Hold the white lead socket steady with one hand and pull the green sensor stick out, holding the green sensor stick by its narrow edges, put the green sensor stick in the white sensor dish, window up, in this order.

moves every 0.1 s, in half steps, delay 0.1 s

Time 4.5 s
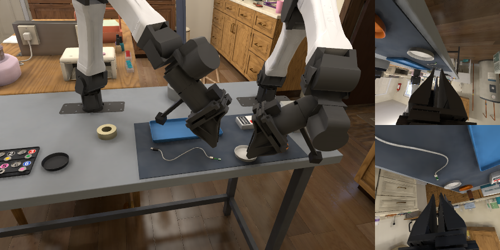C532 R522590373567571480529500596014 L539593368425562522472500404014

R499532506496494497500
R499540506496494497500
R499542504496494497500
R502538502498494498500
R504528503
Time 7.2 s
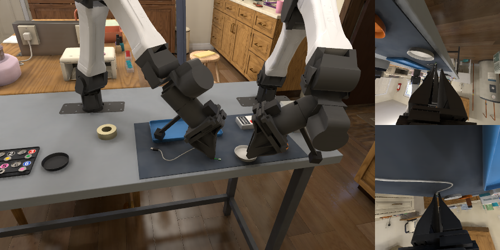C532 R521601374570569481525501597005 L539593368425562522472500404014

R500488502497498492500 L472508510
R502482502498500488500 L457512516503500505500
R502480498498500486500 L451512515501500506500
R502486498497500490500 L453512516501500506500
L462510511501500504500
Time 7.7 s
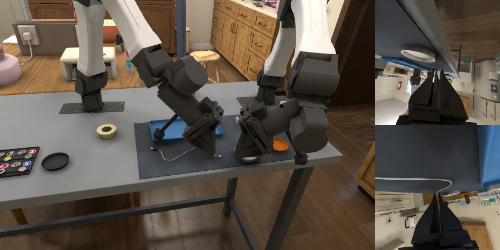C532 R521598374575563480525501597005 L531596371424560523472501404014

L477506507
hold
L496498501502498502500
hold
hold
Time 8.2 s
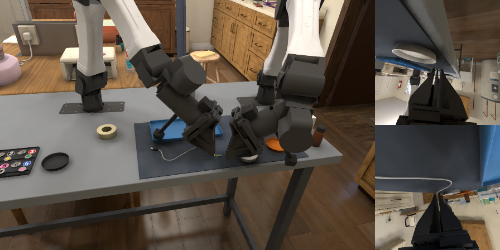C532 R521598374575563480525501597005 L528597372423559523472502404014

L498498502500500502500
hold
L498496500
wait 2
L490498503499498504500
L481500505
L477500507499498506500
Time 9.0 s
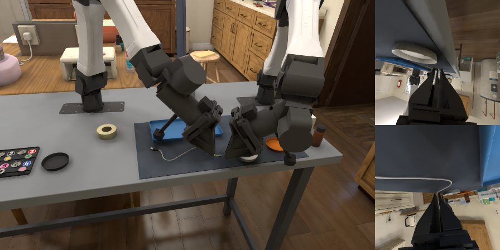C532 R521598374575563480525501597005 L527598373422559523473501404014

L477498507501498506500
L483496506
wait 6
L496498499
L496496497498500502500
hold
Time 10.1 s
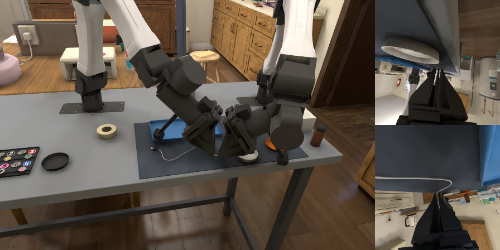C532 R521598374575563480525501597005 L523598374421557523473501404014

L496498499
hold
hold
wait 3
L498496500500500502496
hold
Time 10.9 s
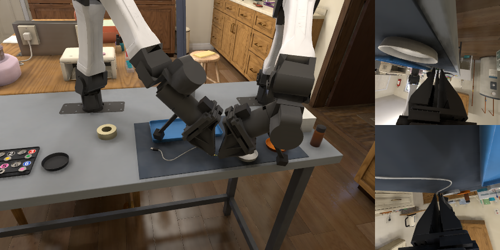C532 R521598374575563480525501597005 L523598373421557522473500404011

L498498502500500500497
hold
hold
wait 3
L500498500500500500503
L500498500500500500503
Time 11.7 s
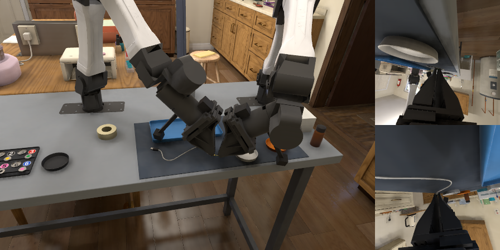C532 R521598374575563480525501597005 L523598373421557522473500404006

L498498500500500500497
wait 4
R496502501502500500500 L502500498500500500507
R489506505503502505500 L506500497499498496500
R484512510507502507500 L509502495
R480518511509502511500 L511506493497498494500
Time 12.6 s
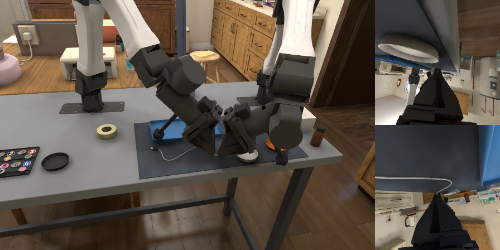C532 R521598374575563480525501597005 L523598373421557522474500404004

R474524515510504514500 L513506494497500492500
R471526516510504514500 L515508492497500490500
R472526514
R478520513509502511500
hold
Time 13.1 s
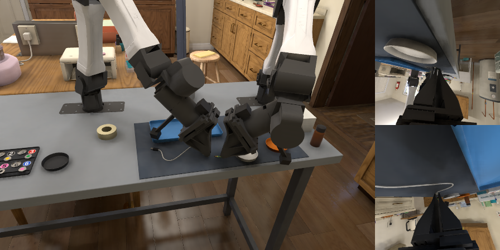C532 R518601375572567482526499597005 L525598372423560521474501403004

hold
R496506501499500506500 L510492501498496498500
R498502500497498508500 L520484505498494498500
R498502498497498508500 L539478511498488500500
R498502500499498506510 L556482518500486500500
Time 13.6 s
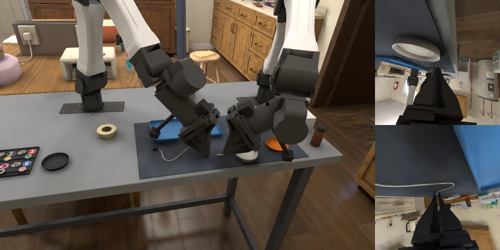C532 R518601375571568482525500597005 L527596373423561519476500403004

R498502500499500504509 L566492519500484500500
L564502519500484500500
L552508515500486500500
L535510511500490500500
L520508505
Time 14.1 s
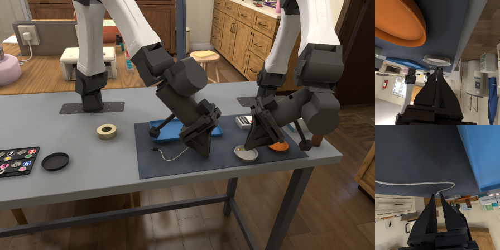C532 R518601375570569481525501597014 L541596377421561509489501401004

hold
hold
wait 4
R496480501 L502504500
R493456505 L504508501498498500500
R483430508 L504512499
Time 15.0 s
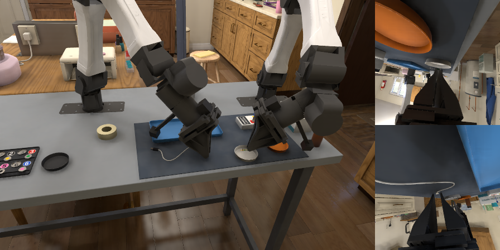C532 R518599375569570482525501597014 L543597378421561508490501400004

R474420511 L502514498498496500500
R468428514 L502514498
R468446512 L502512500500496498500
R477468507 L502506500
hold
